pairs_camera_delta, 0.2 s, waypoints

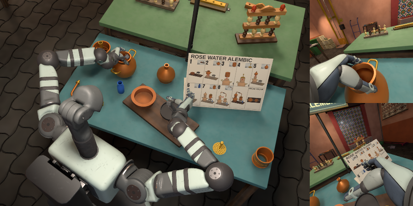R 105 -38 1367, -38 -52 77, 92 -31 24, 81, tips 13 -10 103, 18 89 104, 3 90 105, -11 90 102. L -158 -244 1658, 49 23 84, 30 86 -41, 72, tips 14 2 105, 19 -83 105, 2 -83 106, -13 -80 103. Base. Camera 1427, 1 -53 -85

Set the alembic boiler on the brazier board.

R: position x=+0 y=+0 z=+0 rotation rx=+0.1 ry=+0.0 rz=+0.0 | L: position x=+10 y=-2 z=-9 rotation rx=-0.1 ry=+1.6 rz=+2.6 grip=-15 thumb thumb_x=-2 thumb_y=-37 thumb_z=-1 index index_x=-1 index_y=+15 index_z=+2 middle middle_x=+2 middle_y=+15 middle_z=+0 ring ring_x=+2 ring_y=+18 ring_z=+0
